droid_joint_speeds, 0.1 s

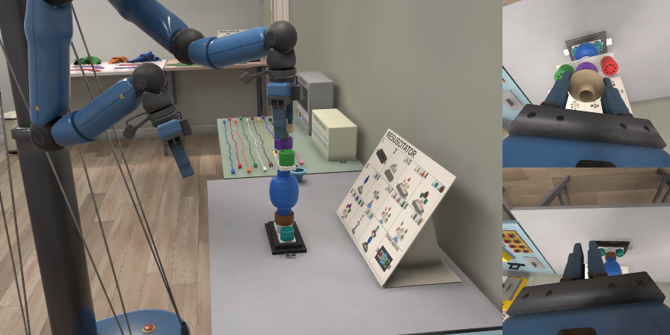R joints 15 -18 140 0 -102 -30, 352 -287 233, 33 -9 -94, -23 96 -17, 12. L joints -38 55 48 0 -102 23, 579 -179 297, 2 -1 -100, 27 96 -1, 52. Torso joints 796. Base. Camera 570 -1389 623, -6 94 -33, 100 5 -3

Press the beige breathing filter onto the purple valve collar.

[0.00, 0.00, 0.00, 0.00, 0.00, 0.00, 0.87, 0.00, 0.03, -0.04, 0.00, 0.01, 0.00, 0.55, -0.001, 0.000, 0.000, 0.00]
